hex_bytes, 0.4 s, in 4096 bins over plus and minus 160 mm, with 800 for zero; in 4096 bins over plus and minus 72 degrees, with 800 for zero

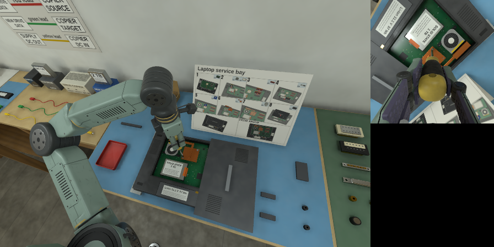R -91 500 266, 0 100 0, -42 0 91, 31. Base. Camera 1562, -10 83 55, 99 12 0

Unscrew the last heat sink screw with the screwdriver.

7F68117F67FE802D89FFF800800800
